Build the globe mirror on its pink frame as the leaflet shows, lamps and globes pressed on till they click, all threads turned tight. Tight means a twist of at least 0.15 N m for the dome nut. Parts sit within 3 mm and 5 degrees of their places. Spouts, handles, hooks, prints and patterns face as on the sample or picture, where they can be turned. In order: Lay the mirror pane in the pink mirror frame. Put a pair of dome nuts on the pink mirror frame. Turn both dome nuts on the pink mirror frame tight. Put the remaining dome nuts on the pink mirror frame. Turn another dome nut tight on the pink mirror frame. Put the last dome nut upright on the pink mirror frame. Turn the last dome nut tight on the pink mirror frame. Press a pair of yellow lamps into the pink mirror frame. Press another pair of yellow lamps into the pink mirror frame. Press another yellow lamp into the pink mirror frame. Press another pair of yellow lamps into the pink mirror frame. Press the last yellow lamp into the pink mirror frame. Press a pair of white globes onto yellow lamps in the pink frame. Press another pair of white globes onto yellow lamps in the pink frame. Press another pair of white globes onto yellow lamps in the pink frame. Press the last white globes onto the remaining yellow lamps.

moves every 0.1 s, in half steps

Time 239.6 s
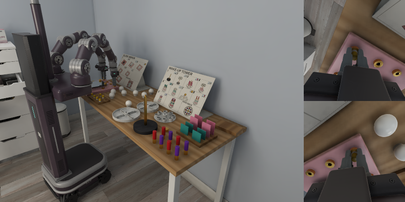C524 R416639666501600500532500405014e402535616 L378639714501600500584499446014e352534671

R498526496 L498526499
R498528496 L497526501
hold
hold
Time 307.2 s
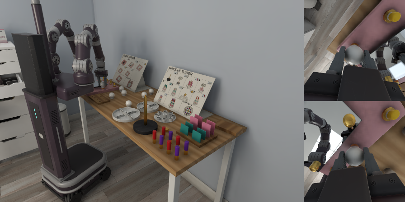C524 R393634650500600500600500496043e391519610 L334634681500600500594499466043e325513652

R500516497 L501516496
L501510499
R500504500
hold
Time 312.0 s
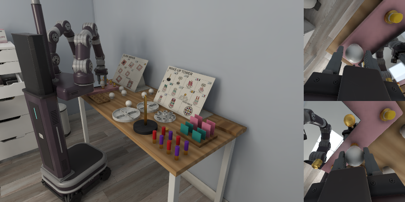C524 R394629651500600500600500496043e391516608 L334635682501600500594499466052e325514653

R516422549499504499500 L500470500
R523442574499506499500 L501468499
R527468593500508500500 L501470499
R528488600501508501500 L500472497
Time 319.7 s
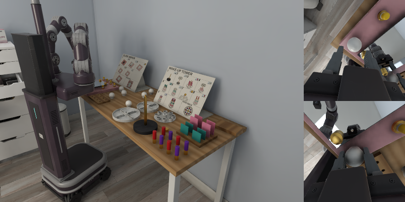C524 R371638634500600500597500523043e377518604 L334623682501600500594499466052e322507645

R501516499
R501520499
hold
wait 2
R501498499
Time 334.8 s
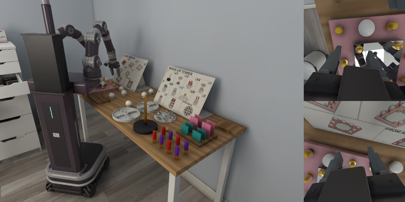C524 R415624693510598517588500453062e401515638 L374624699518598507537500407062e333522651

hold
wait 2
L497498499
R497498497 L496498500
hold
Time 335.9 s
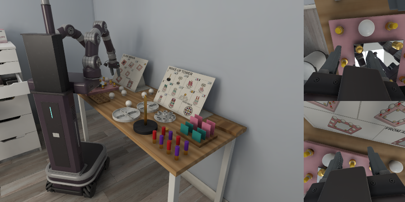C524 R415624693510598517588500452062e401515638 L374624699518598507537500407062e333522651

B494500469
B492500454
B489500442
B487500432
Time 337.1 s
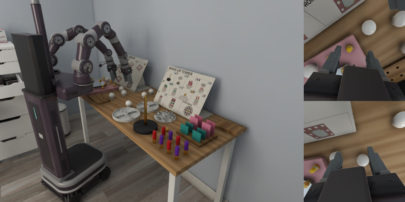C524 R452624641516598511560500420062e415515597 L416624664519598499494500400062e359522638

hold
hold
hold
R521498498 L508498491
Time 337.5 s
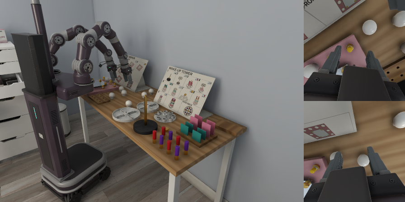C524 R452624641516598511560500420062e415515598 L416624664520598499494500400062e359522638

R550498499 L518498486
R579498499 L530498479
R596498498 L537498474
R606498496 L543498471
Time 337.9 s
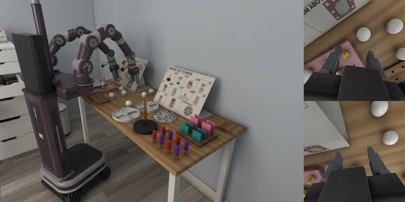C524 R469624641515598511560500420062e423518598 L423624660519598499494500400062e362524636

R610496498501500499500 L544500467
R610496498 L537504471
R606498499 L530512479
R588508499 L518520486
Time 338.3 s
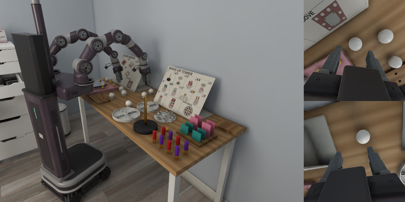C524 R492624640515598512560500420062e436527598 L431626655519598499494500400062e367528634

R564518498 L510524492
R535528500 L503522497
R514530499 L497518497
R500520500 L496508499
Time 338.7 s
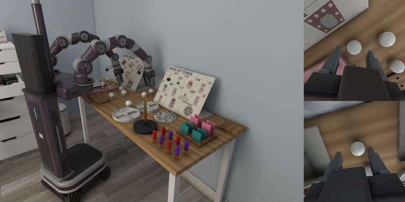C524 R499631640515598512560500420062e442535599 L432631654519598499494500400062e370531634

R497506500
L499500499
hold
R499500499 L499502499
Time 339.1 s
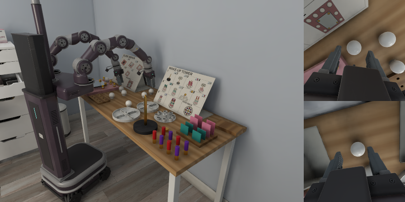C524 R499631640516598512560500420062e442536599 L432631654520598499494500400062e370531634

R500514494 L497514500
R502530489 L499532499
R502544489 L500544500
R500548492 L500548500
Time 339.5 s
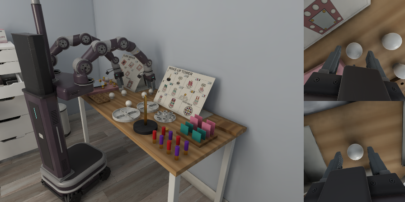C524 R500639638516598512560500420062e444539600 L432639654519598499494500400062e372535634

R497542497 L497540500
R497528500 L497528500
R497512500 L499512499
R497502497
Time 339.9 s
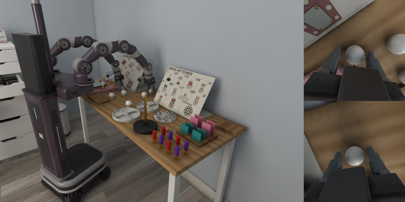C524 R500644638516598512560500420062e445544600 L432644654520598499494500400062e374540635

hold
R499496499500500500460 L497498500500500500460
R497498500500500500460 L497498500500500500460
R497498500500500500460 L497498500500500500460
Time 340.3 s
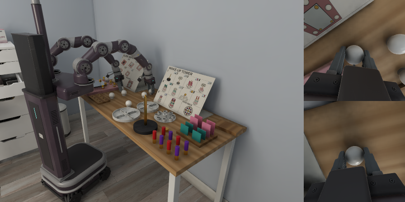C524 R500644638516598512560500420044e445544600 L432644654519598499494500400043e374540635

R497498500500500500490 L497498500500500500490
R497498500500500500490 L497498500500500500490
R497498500501500499490 L499498499500500500490
hold
hold
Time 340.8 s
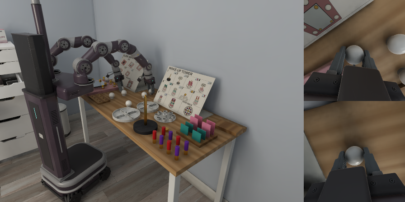C524 R499644638516598512560500420043e445543600 L432644654519598499494500400043e374540635

R499498499
L497498500
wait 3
R497474500 L499476499
R497448500 L497450500
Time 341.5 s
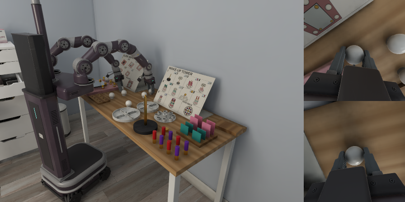C524 R500643638516598512560500420043e445542600 L432643654519598499494500400043e373539635

R494418500500500500500 L494420500
R487402502 L489406503
R465400509499496501500 L474404514500494500500
R441414517499488501500 L453414528500484500500
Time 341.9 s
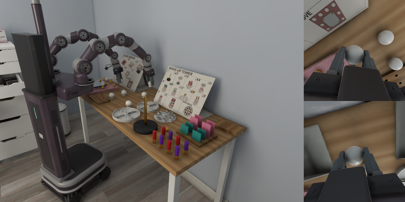C524 R497624639516598512561500420043e439530598 L430625655520598500496500400043e367527633

R419442527500480500500 L430438542500470500500
R401468532500476500500 L413464551499460501500
R391486534499474501500 L408486557499456501500
R390494535500474503500 L404496558500456503500
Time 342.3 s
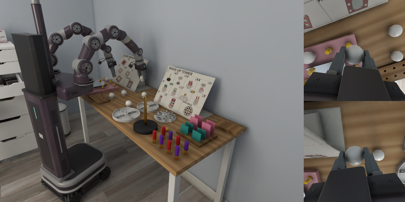C524 R478616645515598514572499431043e428520598 L414616665520598504521500402043e355516636

R390498535500474503500 L404500558501458501500
R388500534499474501500 L402500557501458501500
R388498534500474500500 L401498559501458501500
R388500534501476501500 L401500559501458501500
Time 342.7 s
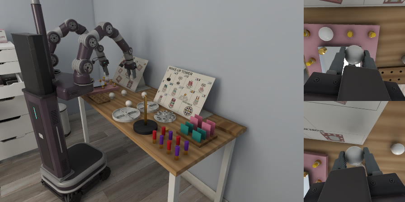C524 R456616653512598516584499445043e417515600 L394616677518598510549500413043e345512639

R390500535500476503500 L401500559501458501500
R390500535500474503500 L402500557500458503500
R390498535501474501500 L404500556499458501500
R391500534501476501500 L405500557500458500500
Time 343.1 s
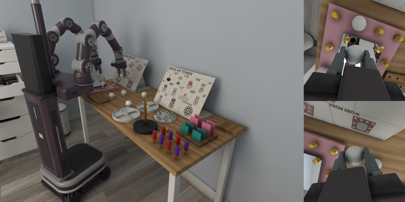C524 R433616661508598518592499461043e407513602 L374616688514598514572499431043e336509643

R400502530499476501500 L413502551501460501500
R415506525499478501500 L427506542501466501500
R447516517 L452518526501480501500
R475526507501494501500 L475526513
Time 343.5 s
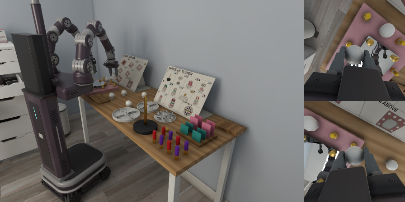C524 R416618666506598518597499474043e399514606 L359618697511598517586499449043e330510647

R490520502 L492520503500496503500
hold
R500500497
R500498497
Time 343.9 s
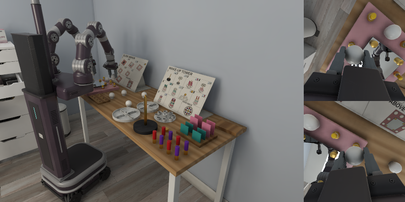C524 R415620667505598519597500475043e399515607 L358621698510598517587500451043e331511648

hold
hold
L501498499
hold
L501498499
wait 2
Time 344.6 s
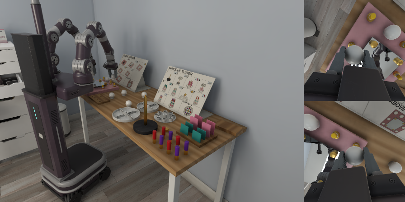C524 R415620667505598519597500475043e399515607 L358621698510598517587500451043e331511648

hold
R501516499 L494516500
R504536498 L492536503
R504552498 L492552503
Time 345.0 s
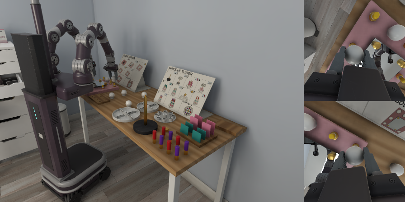C524 R416626667505598519597500475043e400518609 L357626698510598517587500451043e331513650

R501554499 L494554503
R500544497 L497546500
R500530497 L498532496
R500520497 L498522496
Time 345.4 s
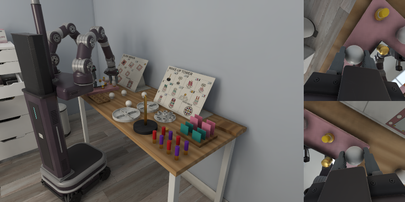C524 R416634667505598519597500475043e401523613 L357635699510598517587500451043e334519655

R500516497 L500516497
R500508497
L500510497
R499500499
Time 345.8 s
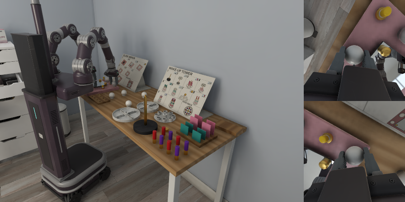C524 R416636666505598519597500475043e401525614 L357637699510598517587500451043e334521656

hold
hold
L499502499
L499508499
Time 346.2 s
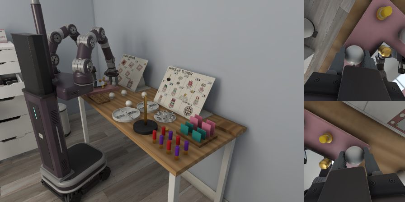C524 R416636666505598519597500475043e401525614 L357637699510598517587500451043e335521657

L499512499
L499518499
L500522500
L501520501
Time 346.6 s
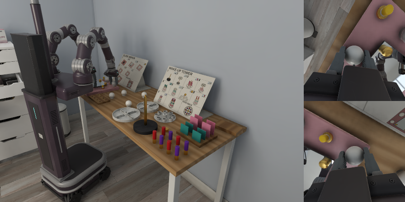C524 R416636666505598520597500475043e401525614 L357638698510598517587500451043e335522657

L501520501
L501520501
L501520501500502500500
hold
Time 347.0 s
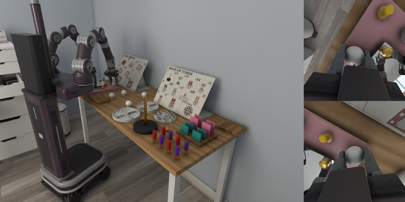C524 R416636666505598519597500475043e401525614 L357639698510598518587500451043e335522657

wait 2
R500502503
R500508503
R500512500
R500514500
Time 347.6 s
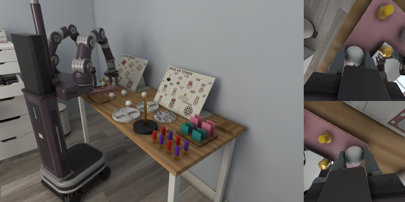C524 R416637666505598519597500475043e402526615 L357639698510598518587500451043e335522657

R500518500
R499522501
R499524501
R499526501
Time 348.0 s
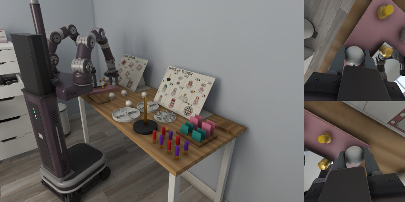C524 R416637666506598520597499475043e402526615 L357639698510598518587500451043e335522658

hold
hold
hold
hold
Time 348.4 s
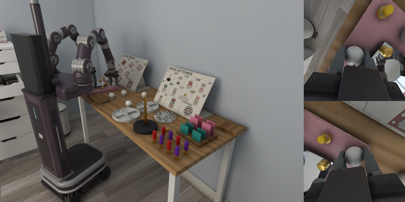C524 R416638666506598520597499476044e402526615 L357639698510598518587500451043e335522657

L501518501
L501522501
L501524501
L501526501
hold
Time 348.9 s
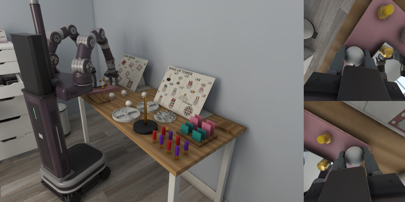C524 R416638666506598520597499475043e402526615 L357639698510598519587500450043e335523658

L500524500
L500524500
hold
hold
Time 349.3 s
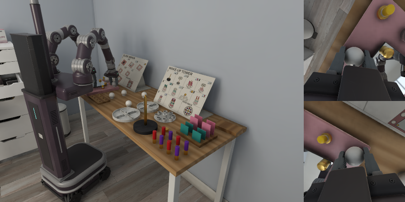C524 R416638666506598520597499475043e402526615 L357640698510598519587500450043e335523658

hold
R499512499
R499504499499502501510
R499502499499502501509
R499496504499500501500
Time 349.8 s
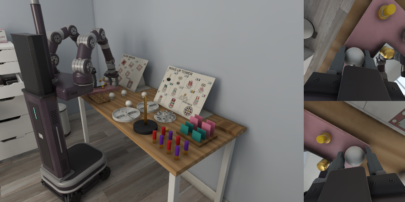C524 R416638666505598520597500475052e402526615 L357640699510598518587500450043e335523658

R500496503
L500516500
L500508500
L499500499499500501510
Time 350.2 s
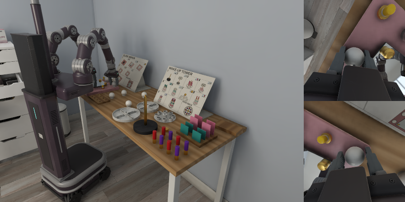C524 R416638666505598519597500475052e402526615 L357640699510598518587500450043e335523658

L499498499
hold
L500496497
L500496497
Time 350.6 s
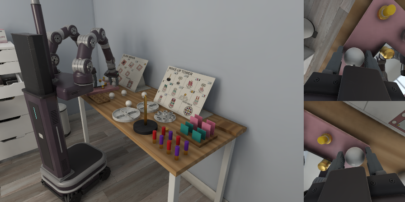C524 R416638667505598519597500475052e402526615 L357640699510598517587500450053e335523658

L500490497
L499484499500500500460
L499486499500500500460
L500494497500500500460
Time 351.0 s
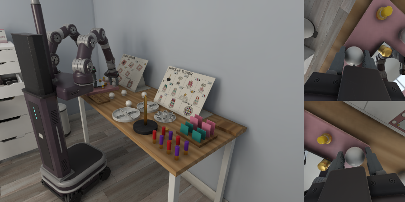C524 R416638667505598519597500475052e402526615 L357637699510598517587500450043e335521657

L500500497500500500490
L501500499500500500490
L500498500500500500490
L499498499
